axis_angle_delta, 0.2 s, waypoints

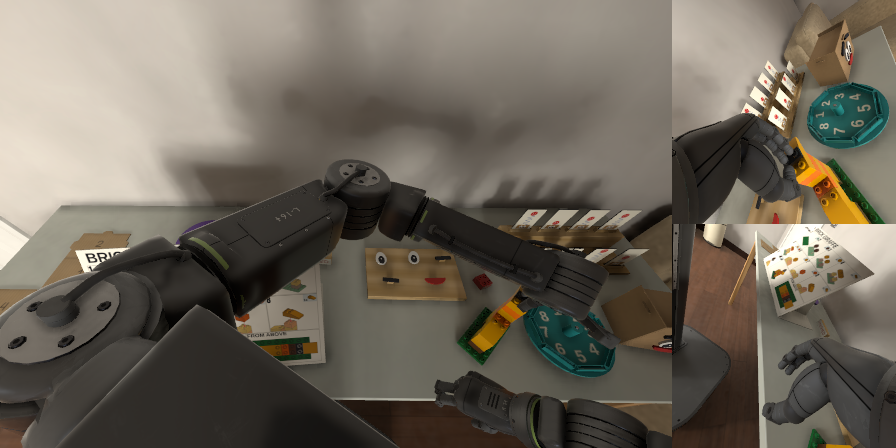R 263 -122 846, -1 0 -100, 7 100 0, 47, tips 13 9 104, 20 68 105, 5 69 105, -9 34 55, -18 32 50. L 491 -169 923, 1 1 -100, -95 31 -1, 16, tips 14 -21 90, 18 -52 105, 5 -48 105, -8 -34 56, -17 -33 49. Base. Head 31 50. Camera 118 39 1405, 55 33 -77, 52 -86 0

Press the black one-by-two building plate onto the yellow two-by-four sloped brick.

right position: 0.0 0.0 0.0; thumb: 0.0 -0.1 0.0; index: 0.0 0.0 0.0; middle: 0.0 0.0 0.0; ring: 0.0 0.0 0.0; little: 0.0 0.0 0.0
left position: 0.0 0.0 -0.2; rotation: 0.35 0.94 0.04 0.5; gripper: 1.9; thumb: 0.0 -0.1 0.0; index: -0.1 -0.5 0.2; middle: -0.2 -0.2 0.1; ring: 0.0 0.0 0.0; little: 0.0 0.1 -0.1
base: 0.0 0.0 0.0
